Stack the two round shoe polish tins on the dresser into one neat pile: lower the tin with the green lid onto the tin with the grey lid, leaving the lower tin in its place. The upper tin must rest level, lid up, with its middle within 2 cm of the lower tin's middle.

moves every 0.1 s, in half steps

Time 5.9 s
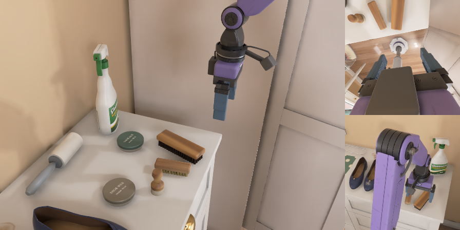C533 R533605416500600500535500594094e576501393

hold
R486504505
R463510510501500502500
R439516517502500506500
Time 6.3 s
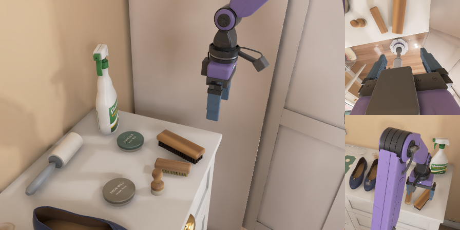C533 R528606417499600500535500594094e573502394

R421522522503500508500
R412524526503500508500
R407526527503500508500
R407526527503500508500
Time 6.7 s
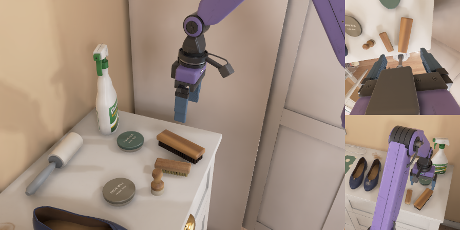C533 R508612423493600502535500594094e559509398

R407524527503500508500
R407526527503500508500
R407528527505500507500
R410530528505500507500
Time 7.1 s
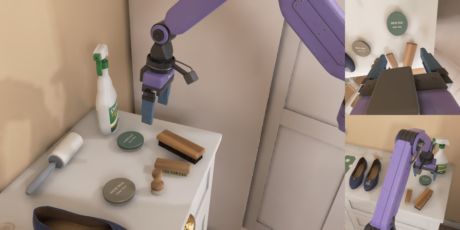C533 R487618429489599504535500594094e544520402

R413536525503500508500
R423546521503500508500
R437554518503500508500
R459552514503500508500
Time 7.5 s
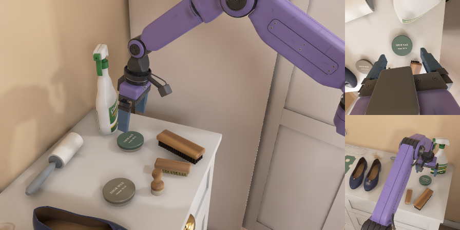C533 R472629434484598506535500594094e533535405

R478546507502500506500
R492530503
R498510501501500502500
R500500500
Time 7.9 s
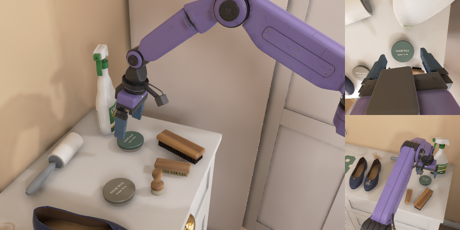C533 R470634434482598507535500594094e530540405

hold
hold
R501514497
R504536495
R505548494
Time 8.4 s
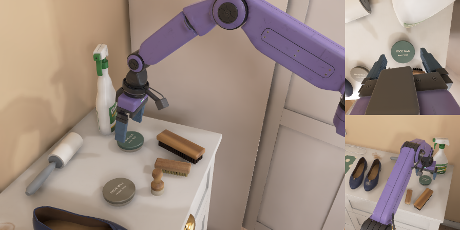C533 R470638434482598507535500594094e530542406

R503546498
R502538499
R500528500
R500516500
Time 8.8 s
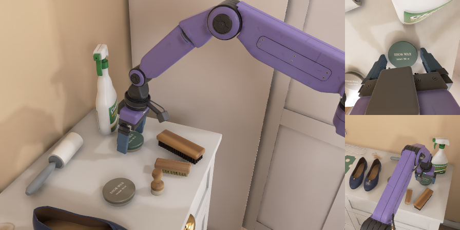C533 R471646433482598507535500594094e528547406

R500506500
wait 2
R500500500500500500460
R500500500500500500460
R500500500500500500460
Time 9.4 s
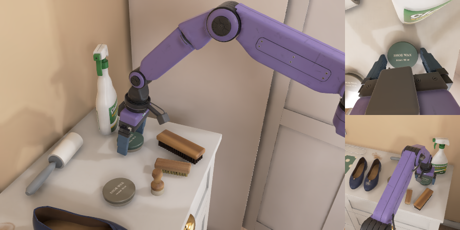C533 R471647433482598507535500594094e528548406

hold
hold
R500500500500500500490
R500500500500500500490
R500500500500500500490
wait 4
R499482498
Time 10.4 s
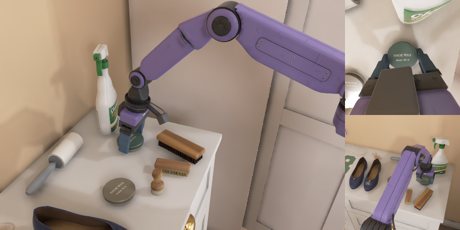C533 R471647433482598507535500594077e528548406

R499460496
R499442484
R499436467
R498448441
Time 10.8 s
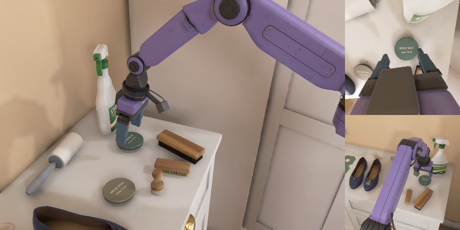C533 R470636429481598507535500594078e530539403

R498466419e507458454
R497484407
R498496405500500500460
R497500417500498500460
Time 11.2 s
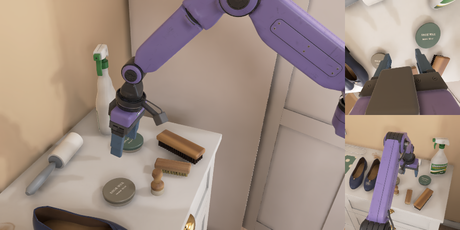C533 R470631407481598507535500594067e530531392

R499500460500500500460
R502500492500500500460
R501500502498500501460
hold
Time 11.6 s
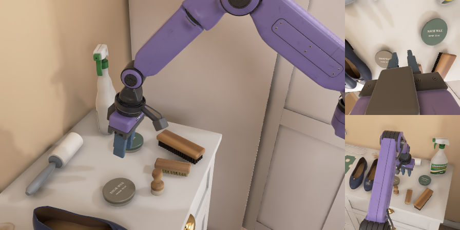C533 R470631404481598507535500594027e529530389

hold
R500500500
R499500503500500500540
R500500522500500500540
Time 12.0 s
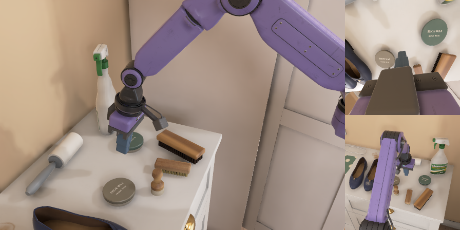C533 R470631405481598507535500594000e529530389

R502502545500500500540
R502504567500500500540
R501504579500500500540
R503506583500500500540
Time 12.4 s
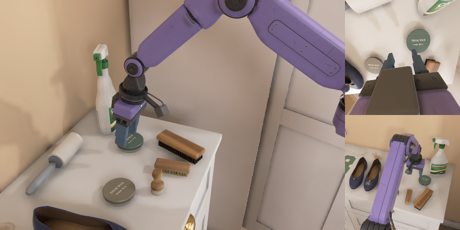C533 R470632421481598507535500594064e530533397

R503506575500500500540
R502506559502500499516
R500506543
R500504522
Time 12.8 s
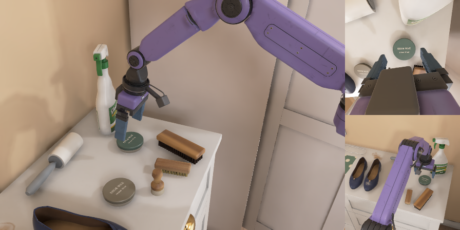C533 R470633432482598507535500594094e531538404

R501502509
hold
hold
R499522498
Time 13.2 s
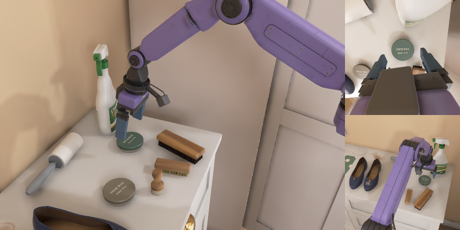C533 R471633433481598507535500594094e531539405

R499546498
R500552500
R500548500
R500538500
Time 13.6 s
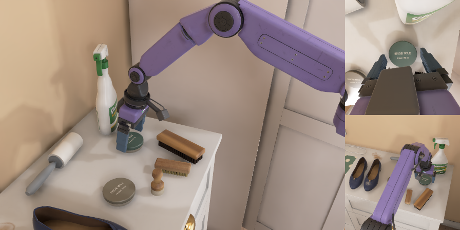C533 R471645433482598507535500594094e528545406

R500526500
R500512500
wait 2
R500500500500500500460
R500500500500500500460
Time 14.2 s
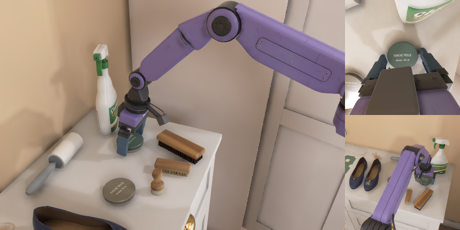C533 R471647433481598507535500594094e528548406

R498500501500500500460
hold
R500500500500500500460
R500500500500500500490
R500500500500500500490
R500500500500500500490
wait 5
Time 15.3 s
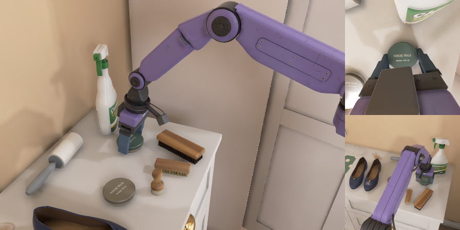C533 R470647433481598507535500594077e527548406

R499480498
R499460496
R500444483
R501436466
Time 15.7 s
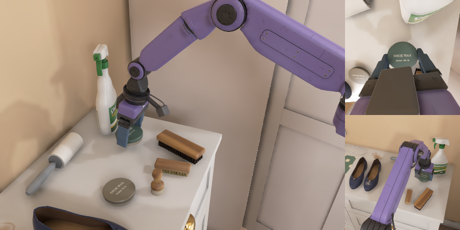C533 R470638430481598507535500594077e529542404

R498446441
R498464419
R497482407
R499494406
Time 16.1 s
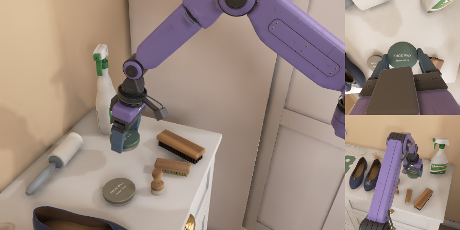C533 R470631412481598508535500594077e530531394

R498500405
R498500405
R498500412e496492452
R498502422
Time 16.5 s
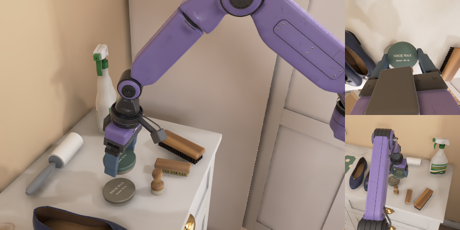C533 R470631392481598508535499594077e528528382

R498504441
R500506457
R500504478
hold
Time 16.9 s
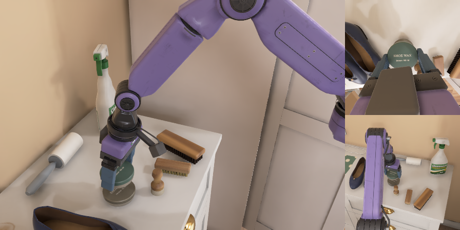C533 R469632384482598507535499594077e527528376

hold
hold
hold
R501518502
R501538502
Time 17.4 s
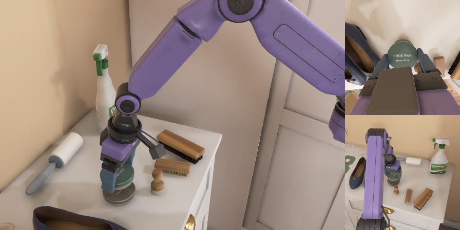C533 R469635384482598507535500594077e526529376

R500542500
R500534500
R502524499
R502514499
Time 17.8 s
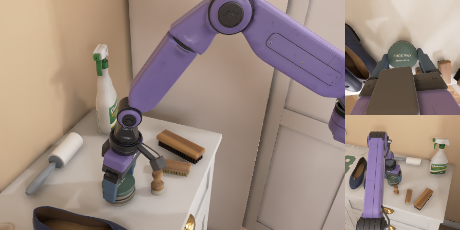C533 R470641384481598507535500594077e523534377

R500506500
hold
hold
R500502500500500500517
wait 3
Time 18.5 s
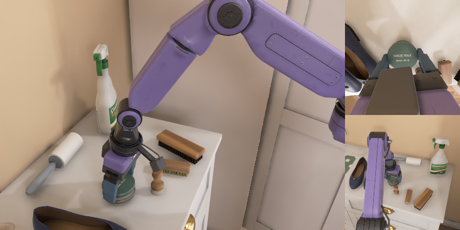C533 R470642384481598507535500594077e523534377

hold
hold
R500496500
R500476500
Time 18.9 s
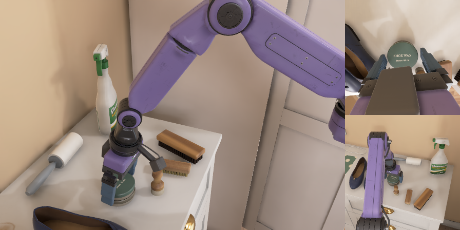C533 R469642384481598507535500594094e523534377

R500452500
R500424500
R500408500
R500416500
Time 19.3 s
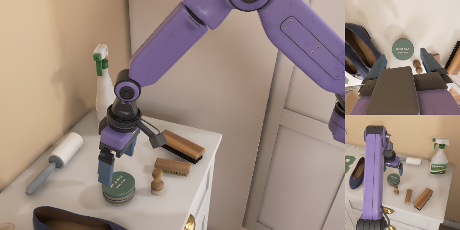C533 R470626384481598507535500594094e529524376

R500434500
R500462500
hold
hold
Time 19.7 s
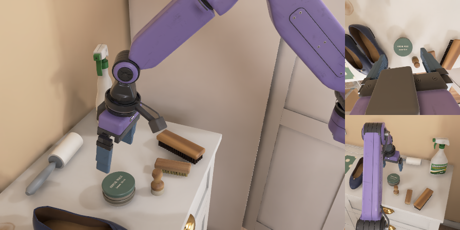C533 R470617384481598507535500594094e533519376

hold
hold
hold
hold
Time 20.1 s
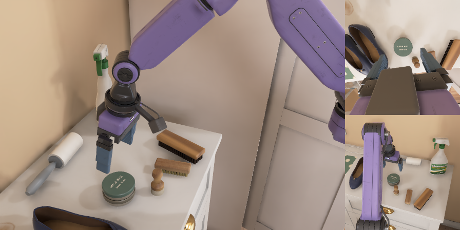C533 R470617384481598507535500594094e533520376

hold
hold
hold
hold
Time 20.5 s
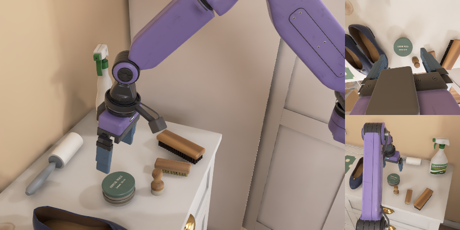C533 R470617384481598507535500594094e533520376

done
